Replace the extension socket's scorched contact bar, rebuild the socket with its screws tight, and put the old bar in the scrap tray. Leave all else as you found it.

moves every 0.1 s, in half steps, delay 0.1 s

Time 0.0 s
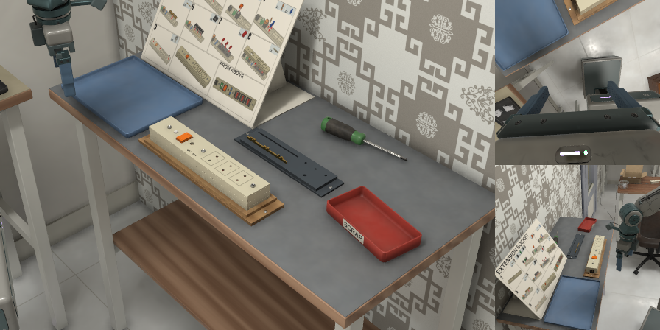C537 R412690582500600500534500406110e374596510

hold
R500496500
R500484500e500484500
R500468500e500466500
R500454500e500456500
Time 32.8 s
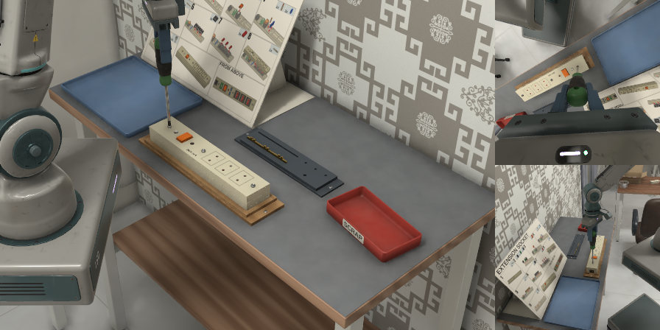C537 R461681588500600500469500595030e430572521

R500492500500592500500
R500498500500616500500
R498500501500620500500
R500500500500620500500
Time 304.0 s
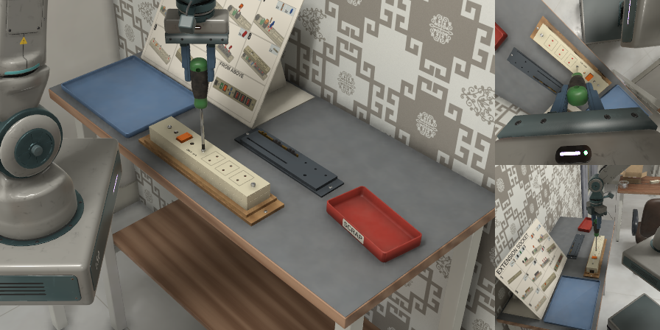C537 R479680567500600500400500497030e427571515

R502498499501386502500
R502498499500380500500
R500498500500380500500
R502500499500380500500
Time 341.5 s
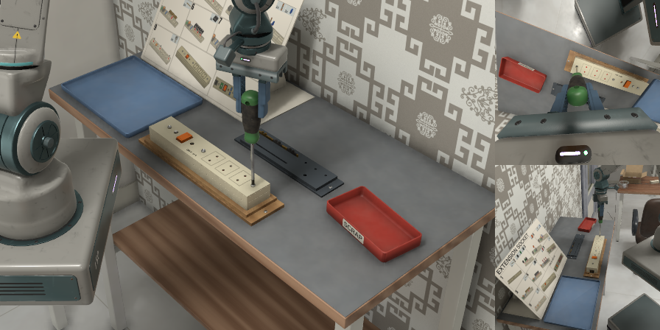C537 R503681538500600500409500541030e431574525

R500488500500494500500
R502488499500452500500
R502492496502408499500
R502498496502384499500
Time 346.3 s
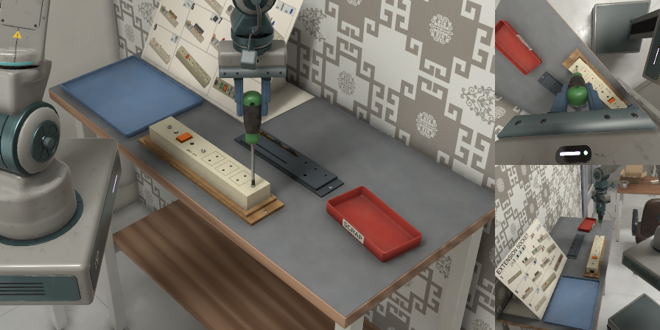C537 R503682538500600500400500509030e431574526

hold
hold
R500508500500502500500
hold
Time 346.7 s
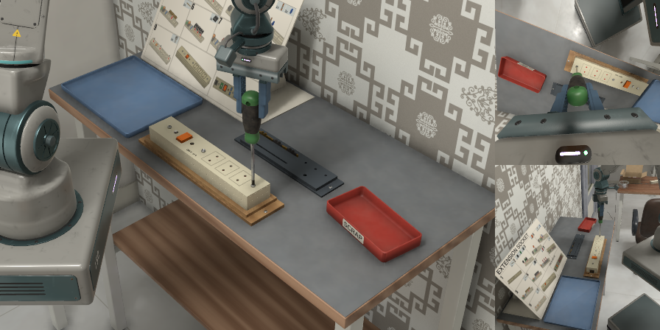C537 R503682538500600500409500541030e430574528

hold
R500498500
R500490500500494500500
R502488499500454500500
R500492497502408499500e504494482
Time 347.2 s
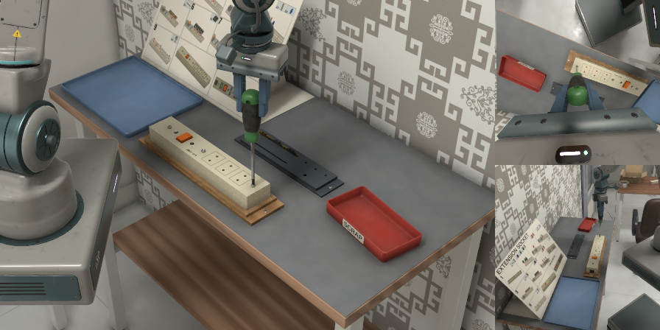C537 R503681538500600500407500536030e430574527

R502496496502384499500e506496481
R500498497500380500500
R503498498500380500500
R503498498502380499500
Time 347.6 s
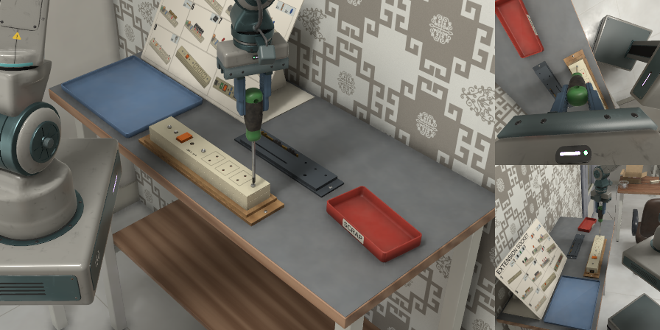C537 R504680538500600500410500457030e431573523

R503500498502380499500
R502500499500380500500
R503500500500380500500
R503500500502378499500
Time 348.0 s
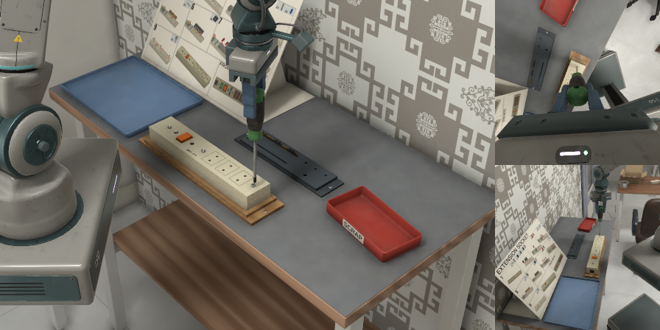C537 R504680537500600500475500403030e432573520

R503498500502378499500
R503498500502380499500
R502500503500380500500
R502500503499380498500
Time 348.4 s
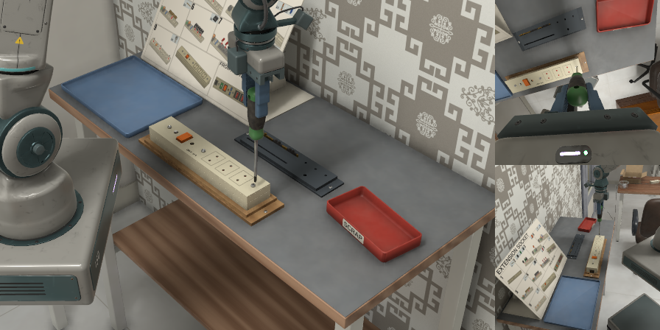C537 R505680538500600500566500425030e434572517

R500500503500378497500
R500500503502378499500
R498500501500380500500
R500498503500380500500e502500499
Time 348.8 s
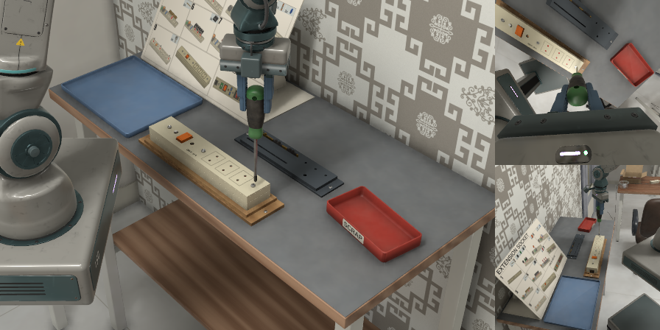C537 R505680538500600500600500503030e435572515

R497498502500380500500
R497500502502380499500
R497502500502380499500
R497506500500386500500
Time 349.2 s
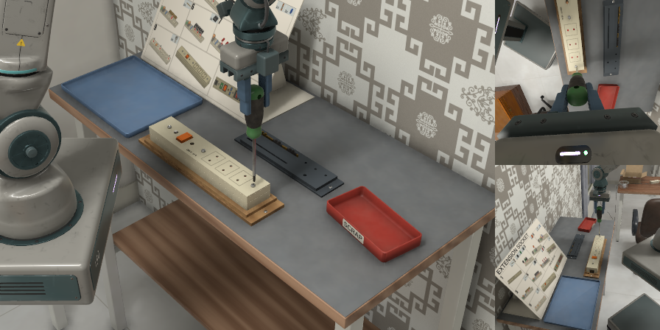C537 R505680539500600500571500571030e435572514

R496512501500426500500
R498516501
R500510500
R501506502502500499500
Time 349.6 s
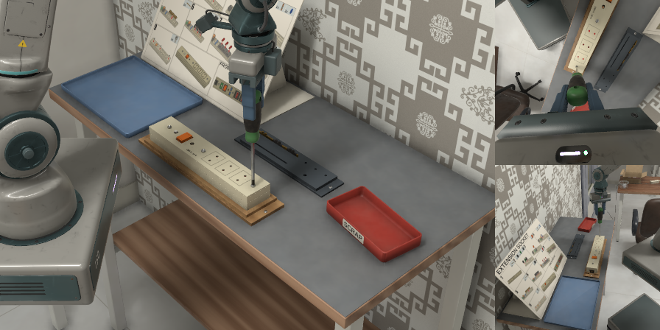C537 R504682539500600500534500594030e436572513

hold
hold
hold
R503506500502550499500
R504506499502598499500
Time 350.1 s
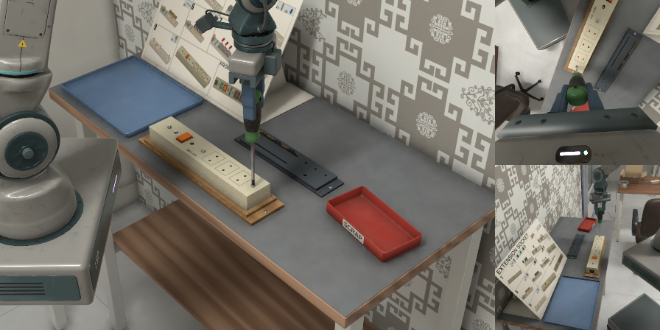C537 R504682539500600500536500593030e436572513

R506506501500620500500
R506506501500622500500
R504506499502624499500e494502516
R503506498500624497500
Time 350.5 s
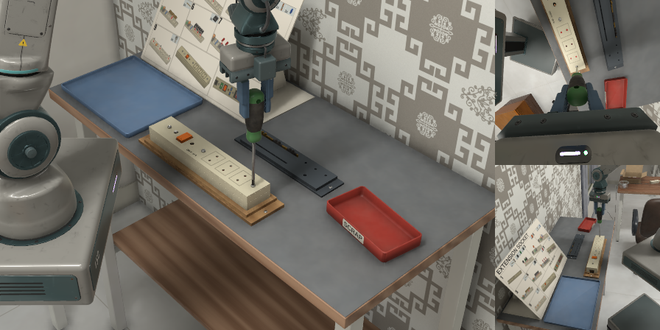C537 R505682538499600499594501535030e436573515

R503506500500624497500
R504506499500624497500
R503506498500622497500
R503506498500624497500
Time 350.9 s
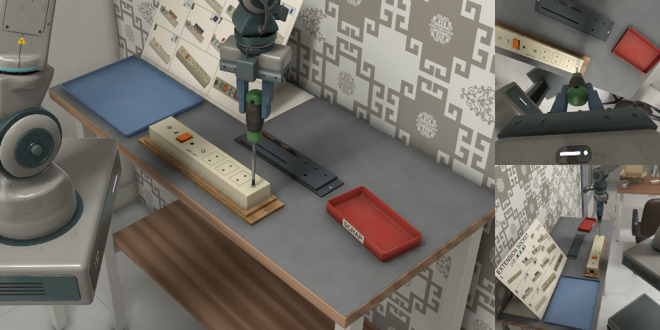C537 R505682538499600499587501451030e435573518

R502506499500624497500
R502506499500624497500e493502517
R502506499500626497500
R500506500499622498500
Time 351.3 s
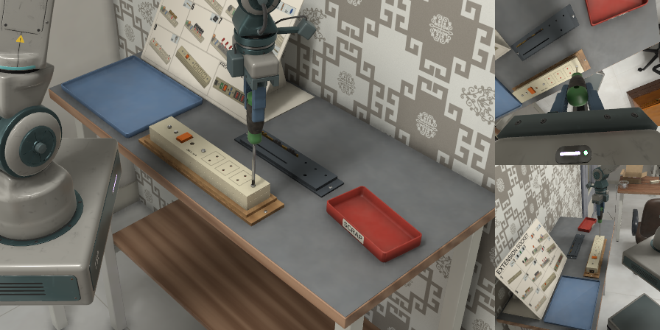C537 R504682537499600500521500402030e434573520

R502508499499596498500
R502508499500566497500
R502500499500482500500
R503500500
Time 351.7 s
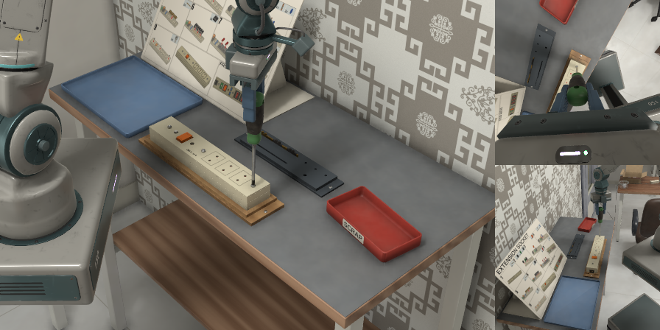C537 R504682537499600500467500406030e433573522

R503500500500480500500
R500500500
hold
hold
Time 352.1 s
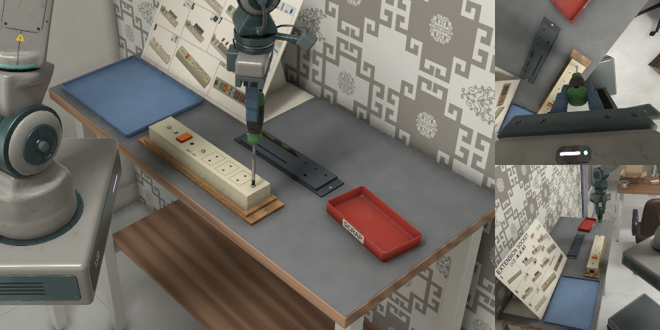C537 R504682537498600500483499401030e434573521

R500500500500500500500
R500500500500508500500
R500496500500514500500
R500488500
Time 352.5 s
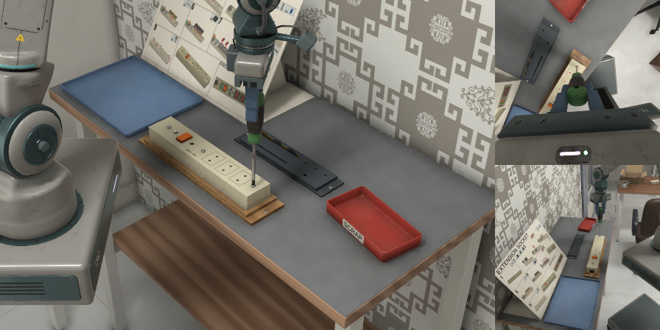C537 R504682537498600500480499402030e434573521

R500478500
R506470505501490502500
R515468514501478504500
R534480530500454507500
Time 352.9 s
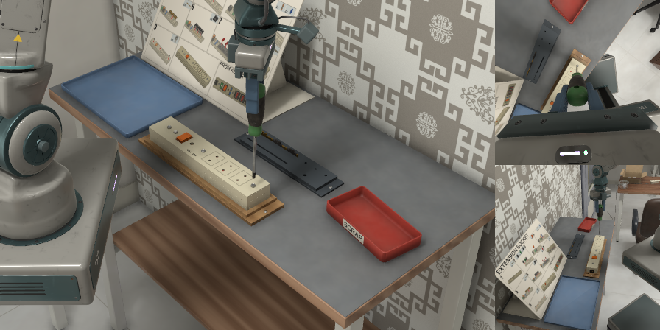C537 R505677538498600500482500402030e433573520

R550496543500430510500
R560508550498418514500
R561510552498414514500
R563510551495412513500e569550556
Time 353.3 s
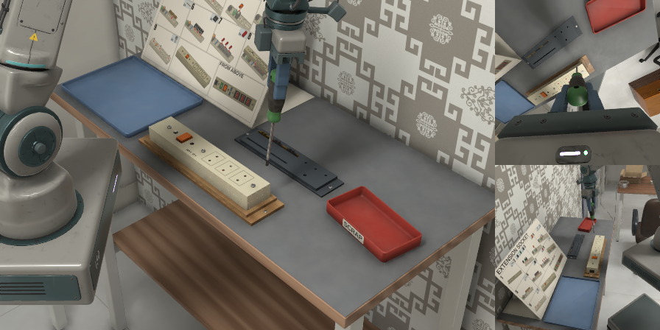C537 R516676547489599496531499405030e443578528

R564510548493412510500e565554554
R565512550490414510500
R566512549489414508500
R566510549487412506500
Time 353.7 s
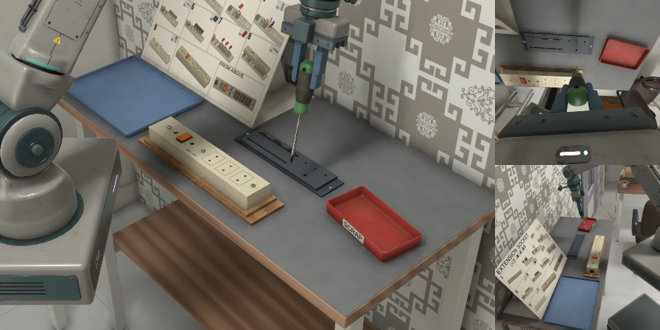C537 R529679557487597482581500442030e457589539

R568510547488412504500
R569510549487414502500
R572510550487414499500
R573510551485412496500
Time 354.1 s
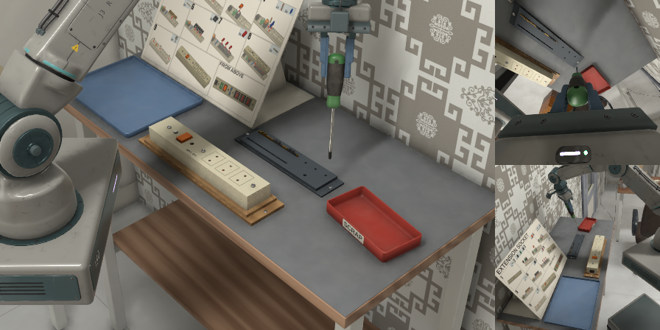C537 R544681567500595468600501501030e467601546

R573510554485412493500
R574512556487414492500e508534526
R571516552489418491500e507528520
R556530544491434491500
